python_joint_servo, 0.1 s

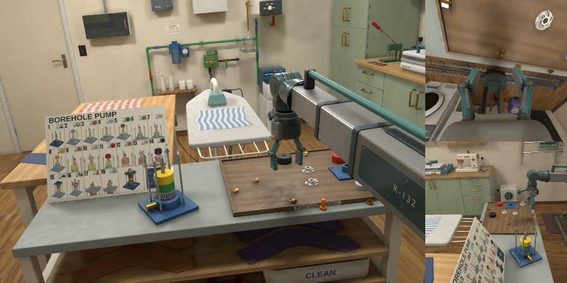R joints -8 96 120 120 0 -96 -4, 741 94 141, 0 0 -100, 21 -98 0, 67. Torso joints 663. Camera -205 356 581, 94 -5 -35, -9 -99 -8
arm.servo_j([-0.135, 1.678, 0.120, 0.120, 0.001, -1.677, -0.075])
arm.gripper.move(0.067)
torso.move(0.663)

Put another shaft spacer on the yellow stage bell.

arm.servo_j([-0.042, 1.651, 0.110, 0.110, -0.003, -1.649, -0.121])
